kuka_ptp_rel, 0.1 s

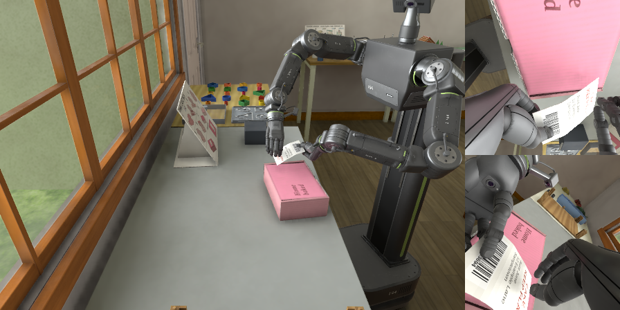R joints 106 -3 -144 65 4 23 114, 592 82 144, 2 5 -100, 34 94 5, 9, tips 13 29 104, 17 50 105, 3 50 105, -10 51 103, -23 52 92. L joints 34 43 -39 102 92 -66 153, 510 86 155, 36 -93 -7, 32 6 94, 0, tips 12 -32 104, 16 -40 105, 3 -41 105, -11 -38 102, -23 -40 92. Torso joints 811. Base. Camera 1029 1045 706, -23 -85 -48, -96 27 -2

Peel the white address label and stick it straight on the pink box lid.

L: PTP_REL {A1 -0.63, A2 1.20, A3 0.87, A4 -1.50, A5 1.66, A6 -0.60, A7 -2.22}
L: GRIP(0.1)
